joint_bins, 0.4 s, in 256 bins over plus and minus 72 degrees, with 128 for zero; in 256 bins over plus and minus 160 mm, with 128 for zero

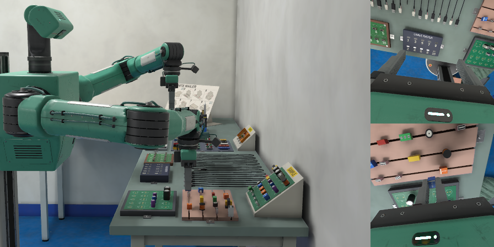R joints 89 32 -95 107 87 -85 75, 536 -90 79, 0 -1 -100, 1 -100 1, 14. L joints 113 59 -89 116 -71 102 -121, 482 281 291, 0 0 -100, 0 -100 0, 110. Torso joints 569. Camera 487 -1586 503, 3 99 -15, 100 -2 1

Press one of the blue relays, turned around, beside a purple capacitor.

129 135 126 146 127 128 73 0 128 128 128 128 128 128 128 255 128
